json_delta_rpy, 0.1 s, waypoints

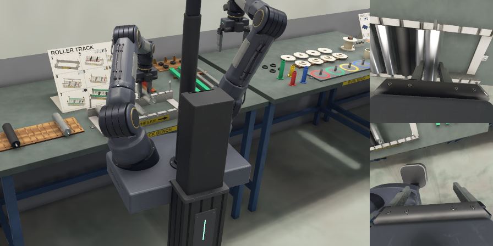R 294 -364 401, 0 0 -100, 0 -100 0, 110. L 547 -78 114, 0 0 -100, 13 -99 0, 35. Base. Camera -1126 573 981, 77 -40 -49, -43 -90 6

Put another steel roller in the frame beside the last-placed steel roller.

{"right": {"position": {"x": -0.2, "y": 0.7, "z": 0.2}}, "left": {"position": {"x": 1.0, "y": -18.5, "z": -22.9}, "rotation": {"roll": -0.5, "pitch": -0.3, "yaw": -0.9}, "grip": 0.24}}
